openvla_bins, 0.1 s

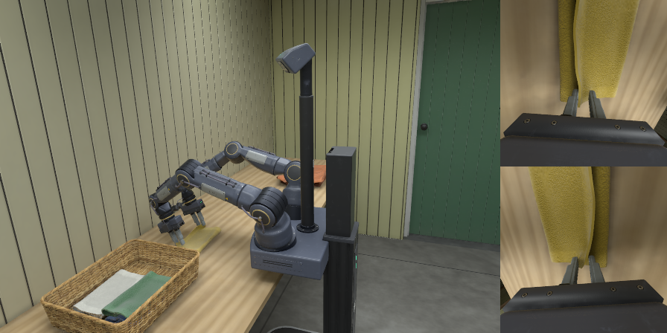R -250 293 1827, 40 91 13, -85 32 42, 20. L -321 350 1644, 40 91 12, 85 -32 -42, 19. Base. Camera 1612, -5 -96 -28

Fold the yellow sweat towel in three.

127 128 128 128 128 129 55 127 128 128 128 127 128 55 128 128 128
